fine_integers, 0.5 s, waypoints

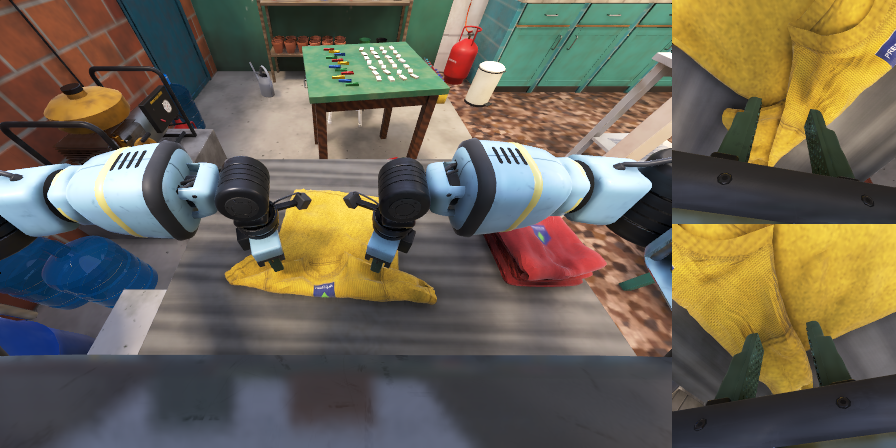R 422 -96 62, -1 0 -100, 91 -42 0, 41. L 423 133 65, 1 0 -100, -94 -35 -1, 41. Base. Head 0 54. Camera 193 0 505, 59 0 -81, 0 -100 0
42160,-9572,6227,-26448,-16902,74,4064,42336,13273,6510,-25707,17936,-49,4084,0,0,0,15,9438

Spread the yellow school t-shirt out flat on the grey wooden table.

42240,-9164,5944,-26088,-17531,-18,4064,42345,13156,6258,-25767,17872,-17,4084,-4,-17,0,14,9412
